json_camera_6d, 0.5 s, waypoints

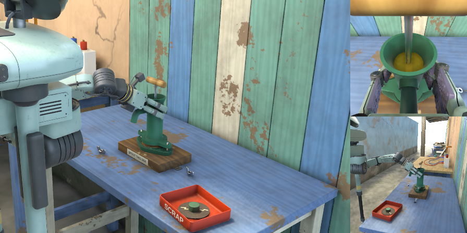R -70 -26 1655, 61 33 72, 66 28 -69, 57. Base. Camera 727, 4 -94 -34
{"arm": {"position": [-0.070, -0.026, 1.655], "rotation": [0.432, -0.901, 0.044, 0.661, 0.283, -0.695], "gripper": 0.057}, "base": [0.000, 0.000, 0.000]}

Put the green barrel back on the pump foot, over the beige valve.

{"arm": {"position": [-0.071, -0.022, 1.655], "rotation": [0.432, -0.901, 0.045, 0.661, 0.283, -0.695], "gripper": 0.048}, "base": [0.000, 0.000, 0.000]}
